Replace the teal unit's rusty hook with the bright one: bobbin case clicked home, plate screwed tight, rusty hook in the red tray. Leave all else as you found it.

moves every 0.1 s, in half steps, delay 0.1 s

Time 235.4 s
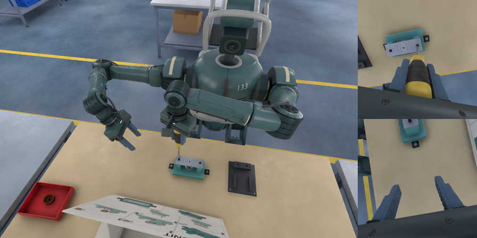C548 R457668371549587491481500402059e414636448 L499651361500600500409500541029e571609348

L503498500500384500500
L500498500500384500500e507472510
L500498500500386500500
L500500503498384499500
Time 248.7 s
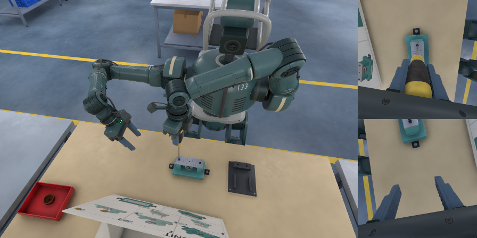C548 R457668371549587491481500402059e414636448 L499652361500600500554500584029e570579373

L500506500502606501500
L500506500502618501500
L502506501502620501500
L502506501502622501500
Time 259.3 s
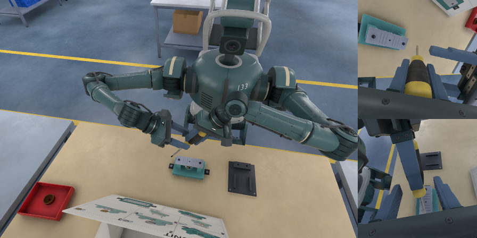C548 R509651360582557499499501400055e415632416 L510651360443582500418443500029e611622337

R514512501
R504504501
hold
R498500499500500500460
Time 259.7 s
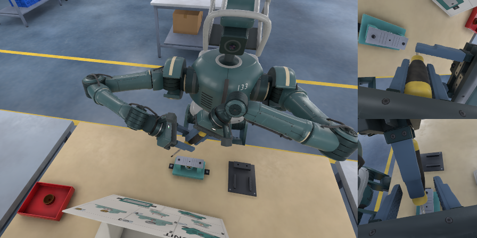C548 R512653360582557499499501400055e416632415 L510651360443582500418443500029e611622337

R500500500500500500460
R500500500500500500460
R500498500500500500460
R500498500500500500466
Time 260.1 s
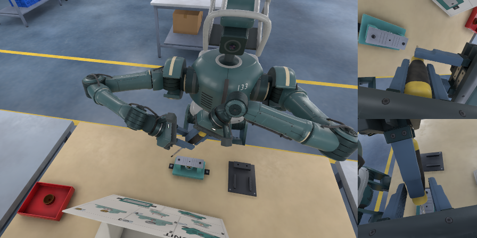C548 R511653360582557499499501400030e416632415 L510651360443582500418443500029e611622337

hold
R500500500
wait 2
L500500500500500500517
hold
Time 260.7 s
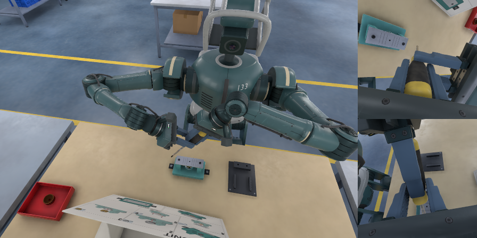C548 R512653360582557499499501400029e416632415 L510651360443582500418443500029e611622337

hold
hold
hold
hold
L506494499
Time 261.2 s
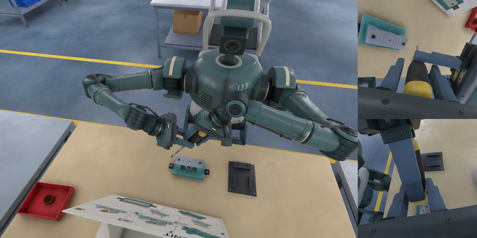C548 R511653360582557499499501400029e416632415 L510651360443582500418443500046e611622337

L514480501e515488503
L527460500e527478507
L540444499e535476510
L548434498e542474513
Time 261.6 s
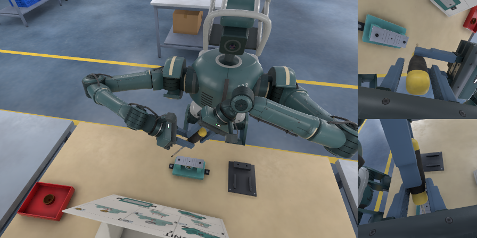C548 R511653360582557499499501400029e416632415 L515643360443582500418443500046e616618339

L556428498
L564442494500500493534
L575474488500500483500
R491502499496494502500 L587504479500500473500
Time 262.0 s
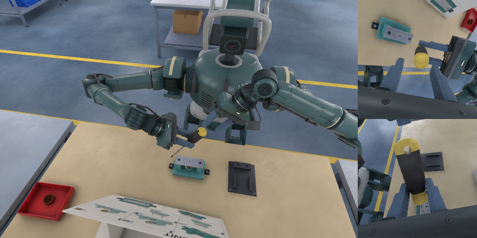C548 R511653360582557499499501400029e416632415 L529632358447585500415447500055e625614342

R476504500488486506500 L603522474499500464500
R453510500475476511500 L610532471499500460500
R429516503463464517500 L614536472501500458500e547502520
R412520502456456520500 L613536471501500458500e542502521
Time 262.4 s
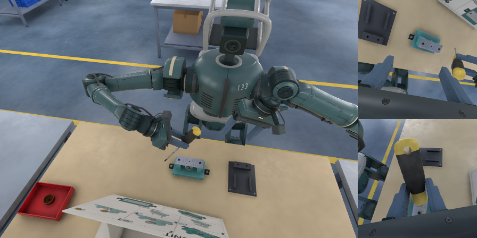C548 R502655360577563502516484403029e415633418 L551638353472596500404472500080e636614346

R407520502452452522500 L611534470499500457500e546494526
R407520502451452523500 L595530475500500463500e540484529
R408520500451452523500 L567520482500500473500e534478528
R406520500454450523500 L540512489499500484500e519482519
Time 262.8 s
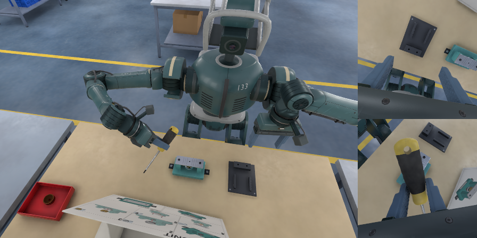C548 R482659360565576503552458426029e414634424 L571644348496600500400496500080e644612352

R404520499456446523500 L516504495
R406520500462444522500 L504502498500500497500
R406520500466440522500
R407518502469438522500
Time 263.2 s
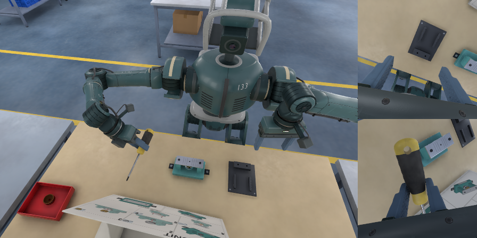C548 R462664360551586503582453468029e413634428 L574644347500600500400500500080e645611353

R408518500471438523500
R407518499471438523500
R407518499469438522500
R406518500472436522500
